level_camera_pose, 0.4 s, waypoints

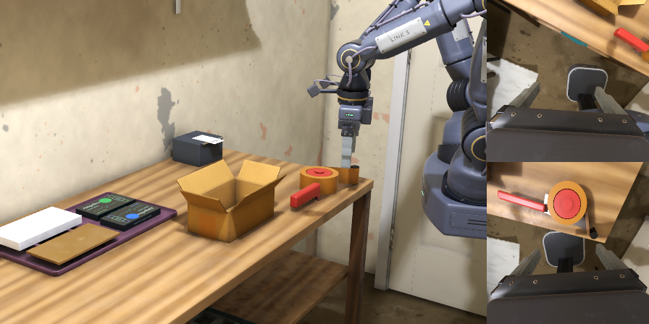R 312 526 1852, 0 100 0, 22 0 98, 110. L 248 474 1523, 0 100 0, 22 0 98, 110. Base. Camera 691, 1 31 95, 100 -2 0
R578632713500600500522500598110 L562618631500600500522500598110 B500500500

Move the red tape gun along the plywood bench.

R574634710500600500504500600070
